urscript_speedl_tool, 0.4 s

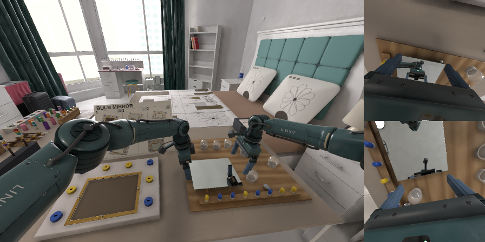R 264 469 462, -17 99 0, -10 -2 99, 110. L 21 473 437, 15 99 2, -9 -1 100, 110. Base. Head -6 29. Camera 1354, 0 49 87, 100 0 0

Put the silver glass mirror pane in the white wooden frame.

speedl(in_tool([-0.018, -0.015, 0.085, -0.02, 0.02, 0.02]), a=5) # right
rq_move(0) # right
speedl(in_tool([0.003, -0.008, 0.078, 0.00, 0.00, 0.00]), a=5) # left
rq_move(0) # left
set_base([0.000, 0.000, 0.000])
set_head([0.00, 0.00])
